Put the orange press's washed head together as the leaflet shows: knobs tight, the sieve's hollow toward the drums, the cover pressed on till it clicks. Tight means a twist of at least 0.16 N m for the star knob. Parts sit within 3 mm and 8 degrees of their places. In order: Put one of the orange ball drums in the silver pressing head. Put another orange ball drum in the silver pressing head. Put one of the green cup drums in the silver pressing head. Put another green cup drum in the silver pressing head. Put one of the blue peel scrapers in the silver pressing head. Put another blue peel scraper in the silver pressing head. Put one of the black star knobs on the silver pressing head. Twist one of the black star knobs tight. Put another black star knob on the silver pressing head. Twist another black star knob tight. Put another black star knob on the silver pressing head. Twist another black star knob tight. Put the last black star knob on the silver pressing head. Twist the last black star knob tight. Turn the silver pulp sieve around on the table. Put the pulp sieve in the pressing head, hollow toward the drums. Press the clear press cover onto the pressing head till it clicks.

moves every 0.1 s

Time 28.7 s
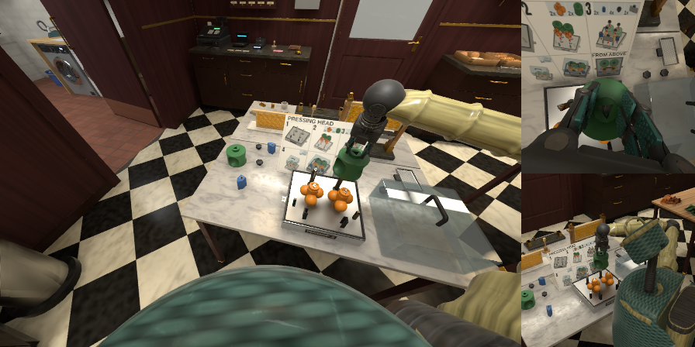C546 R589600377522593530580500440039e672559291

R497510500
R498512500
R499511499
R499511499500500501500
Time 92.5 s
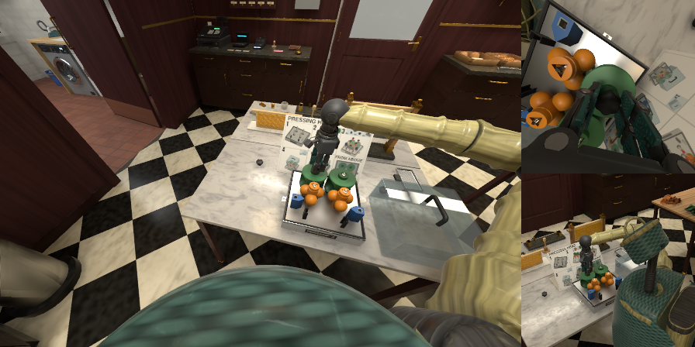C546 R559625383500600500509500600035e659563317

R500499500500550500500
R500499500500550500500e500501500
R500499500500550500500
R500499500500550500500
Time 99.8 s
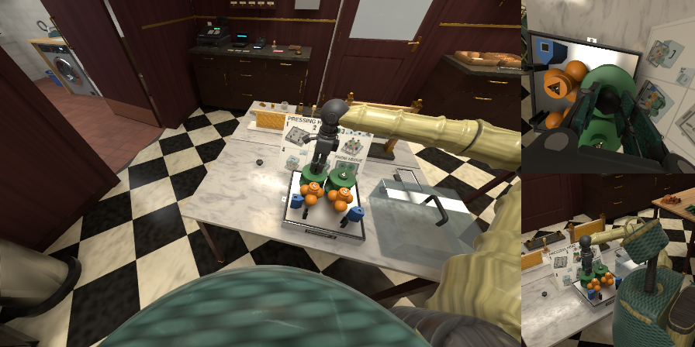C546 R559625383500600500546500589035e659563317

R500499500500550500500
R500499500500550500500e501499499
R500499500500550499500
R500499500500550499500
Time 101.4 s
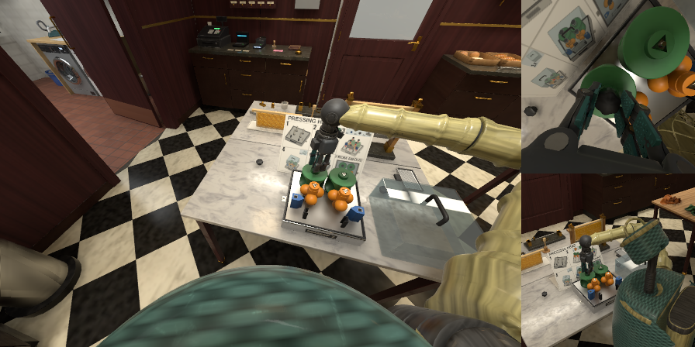C546 R559625383500600500518500402035e658560317

R500499500500500500514
hold
hold
hold
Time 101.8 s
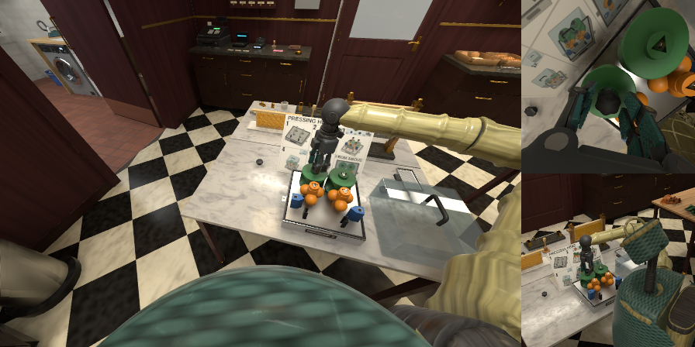C546 R559625383500600500518500402050e658560317

R499500499500494499500
R499500499500476499500
R499500500500460500500
R499500500500454500500e501504500
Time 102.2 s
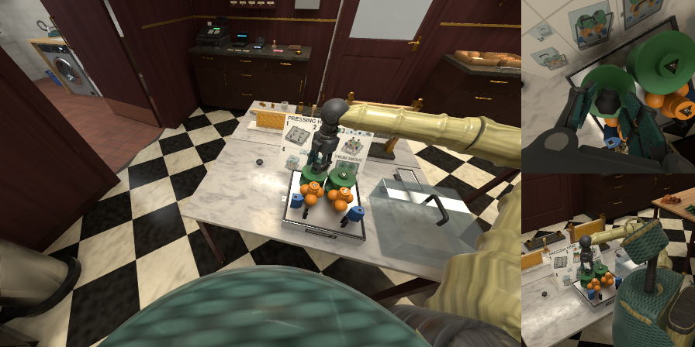C546 R559625383500600500557500418050e658560317

R500500500500452500500
R500500500500451500500
R499500500500450500500
R499499499500450500500e500503500
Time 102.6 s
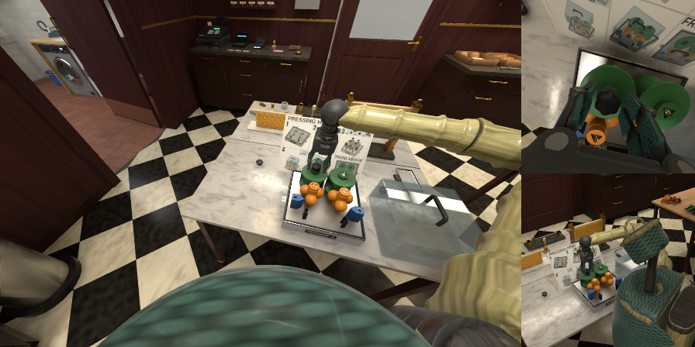C546 R559625383500600500598500480050e658561317

R499499500500451500500
R500500500500451500500
R500500500500450500500e500501500
R499500499500450500500
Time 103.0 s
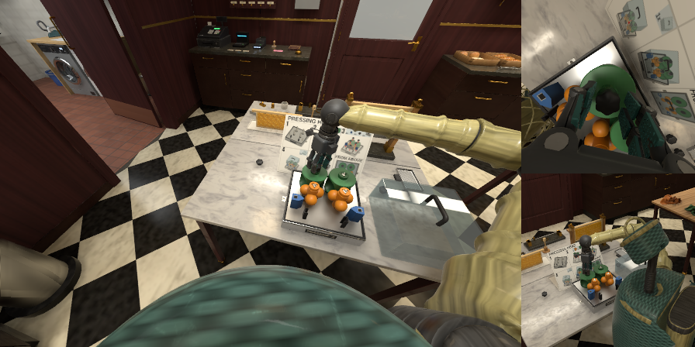C546 R559625383500600500585500553050e658562317

R499500500500451500500
R500499500500451500500e499503501
R500499500500451500500
R499500499500450500500
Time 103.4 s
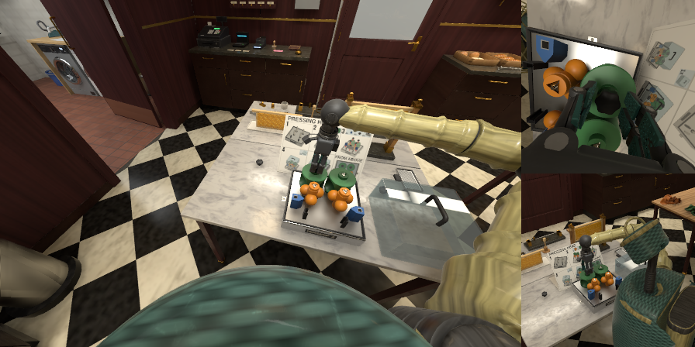C546 R559625383500600500525500597050e659562317

R499500499500450500500e499502501
R499500500500451500500
R500500500500451500500
R500499500500451500500e499502501
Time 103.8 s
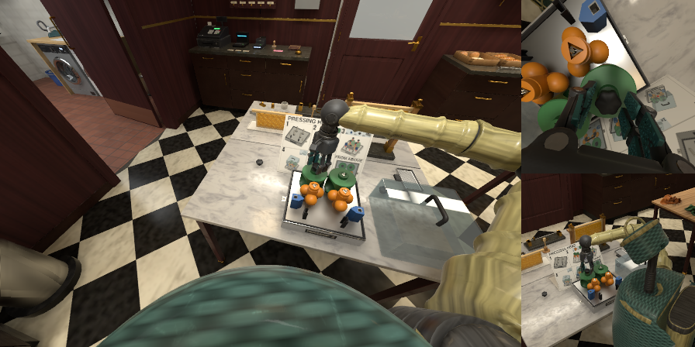C546 R559625383500600500451500587050e658563317

R499499500500451500500
R499500500500451500500
R500500499500451500500
R500500499500451500500e500503500
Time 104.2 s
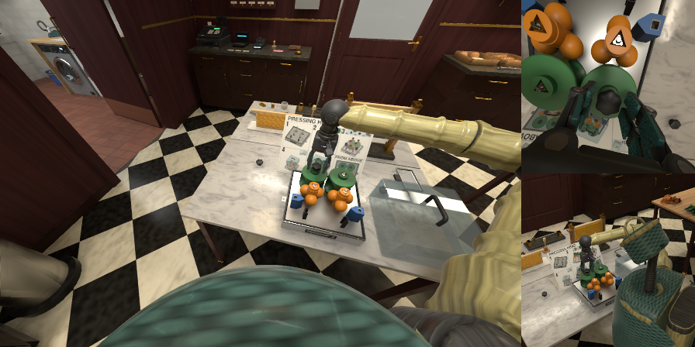C546 R559625383500600500405500530050e659563317

R499499500501451500500
R499499500501450500500
R500499500500450499500e501502500
R500500500500453499500
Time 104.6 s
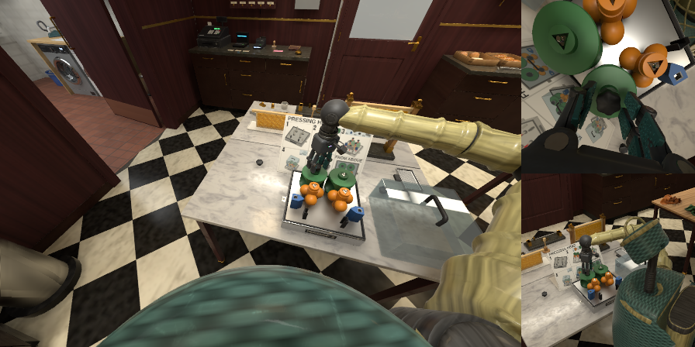C546 R559626383500600500410500456050e659564317

R499501500500467500500
R499500499500483500460
R499499499500493500460
R499499500500498500460
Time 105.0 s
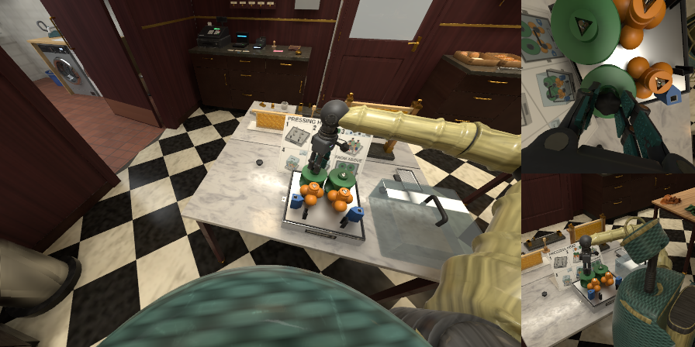C546 R559626383500600500424500435036e659564317

R500500500500500500490
R500500500500502500490
R500500500500513500490
R500500500500526500500
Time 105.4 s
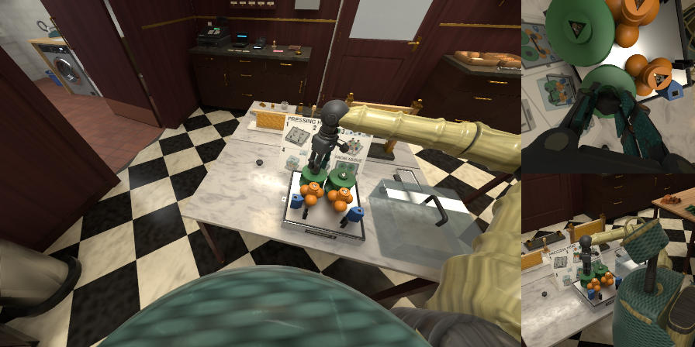C546 R559626383500600500416500446035e659564317

R500500500500538500500e501501499
R500500500500547500500
R500500500500550500500
R500500500500551500500e500499500
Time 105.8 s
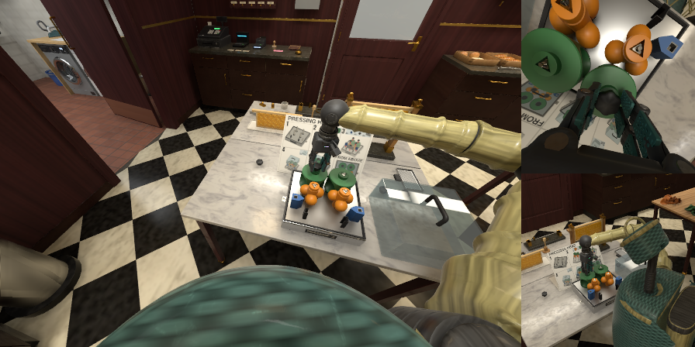C546 R559625383500600500401500514035e659563317

R500499500500551500500
R500499500500551500500e500500500
R500499500500551500500
R500499500500551500500
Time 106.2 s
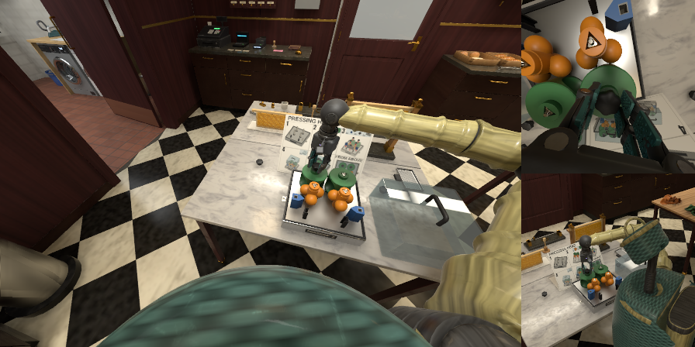C546 R559625383500600500440500580035e658563317

R500499500500551500500e500500500
R500499500500551500500
R500499500500551500500
R500499500500551500500e501499499
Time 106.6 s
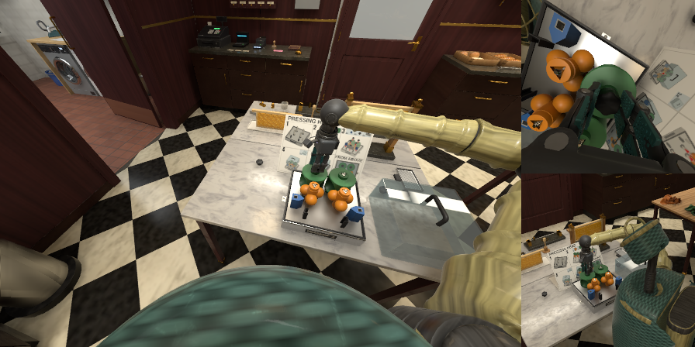C546 R559625383500600500513500599035e658562317

R500499500500551500500
R500499500500551500500
R500499500500551500500e501500499
R500499499500551500500
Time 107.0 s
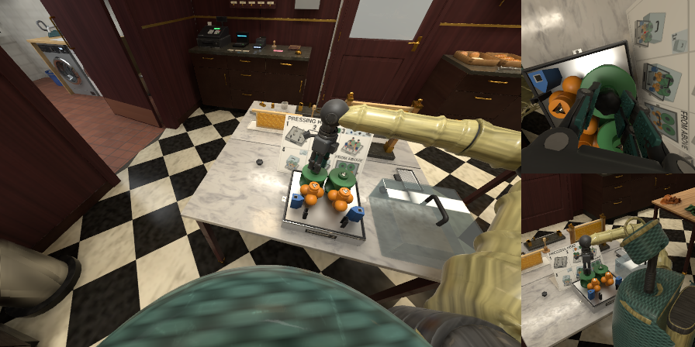C546 R559625383500600500580500561035e658562317

R500499499500550500500
R500499499500550500500e501500499
R500499499500551500500
R500499499500551500500
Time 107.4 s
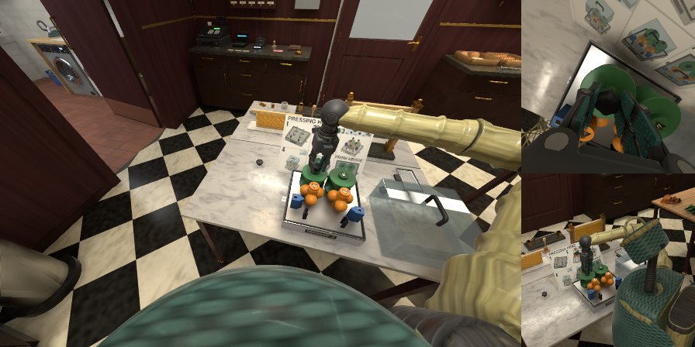C546 R559626383500600500599500488035e658562317

R500499499500551500500e499498500
R500499499500548500500
R500499500500543500500e500501500
R500499500500529500500
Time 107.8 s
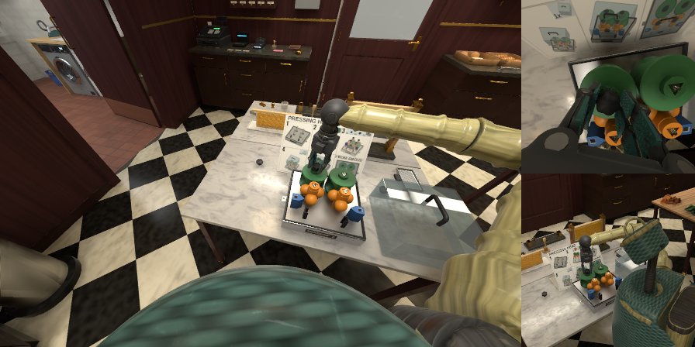C546 R559625383500600500572500430036e658561317

hold
hold
hold
R500499500500502500520
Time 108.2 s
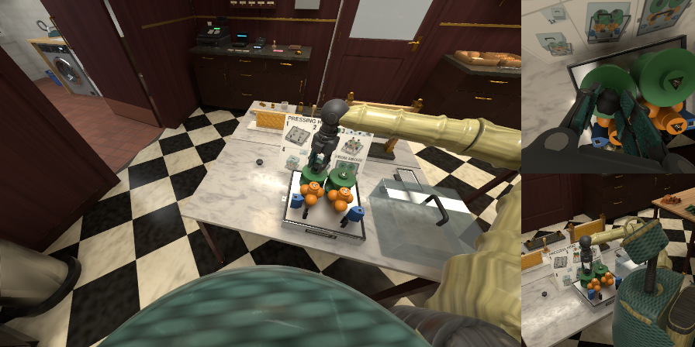C546 R559625383500600500569500428035e658561317

hold
hold
hold
R499492499
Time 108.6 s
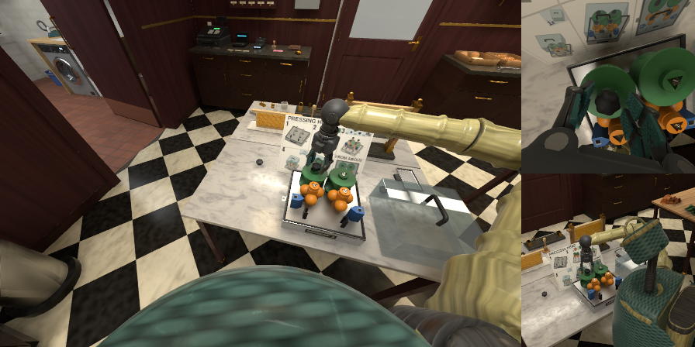C546 R559625383500600500568500427056e658561317

R499478499
R495469502502493500500
R487471509504480500500
R479483516505471500527
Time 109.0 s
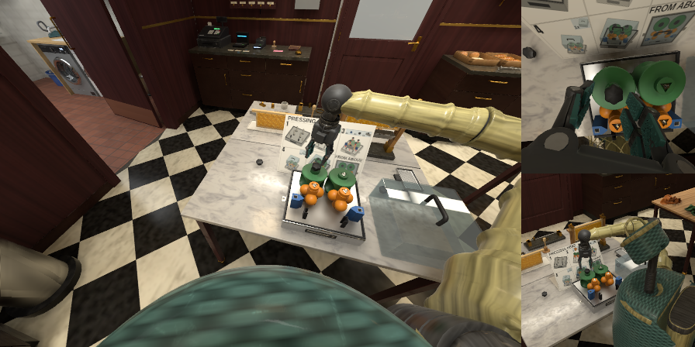C546 R556613386499600504581503442056e657557318

R473497521505468499500e485501521
R471507523506467499500e481504524
R469514524507466499500e481503523
R467516524507466498500e479503524
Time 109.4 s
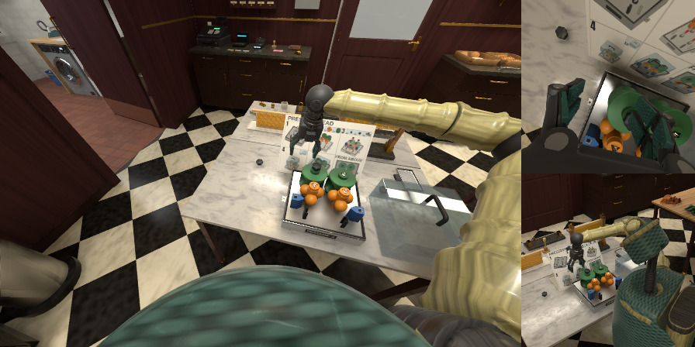C546 R543617396497599512599504490083e649557328

R466518525507466497500e477504525
R466520526508466497500e477508524
R467520525508467496500
R467520524508467495500
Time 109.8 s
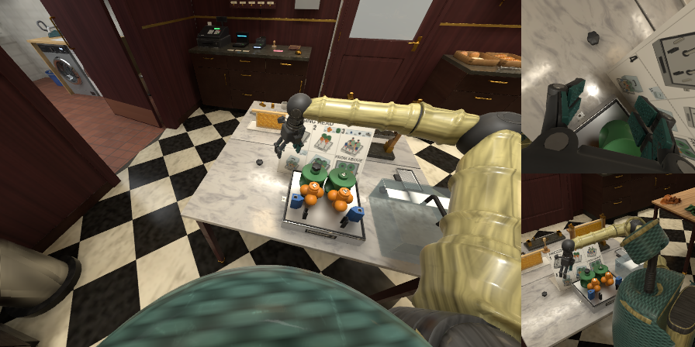C546 R528626408495598520591496541083e638560339

R466519525509467495500
R466520526509467495500
R467522526509467494500e474510520
R467524526510468492500e472511520
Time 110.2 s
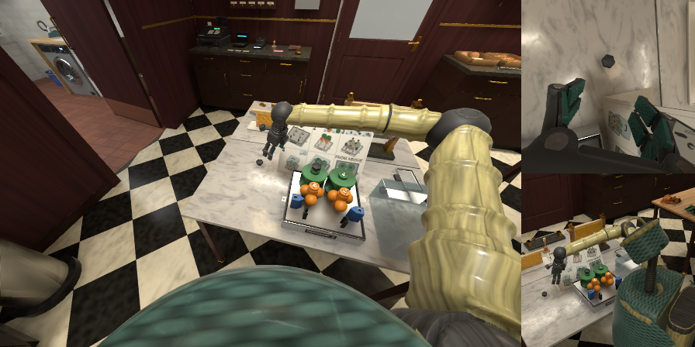C546 R514635419492595529559481579083e626562349

R467527525510468492500
R469530523509470492500
R474534520508475493500
R480534515506481494500
